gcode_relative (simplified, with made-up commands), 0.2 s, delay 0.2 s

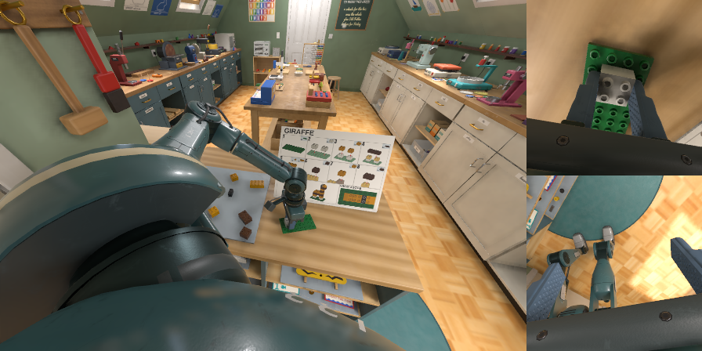R 379 -263 316, 0 0 -100, 0 -100 0, 110. L 398 293 24, 1 0 -100, 50 87 0, 30. Base. Head 50 41. Camera 83 65 582, 48 58 -66, 77 -64 0

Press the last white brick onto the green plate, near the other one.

T2 G91 G1 X-0.3 Y-0.1 Z0.3 A0.0 B0.0 C0.0 S50.3
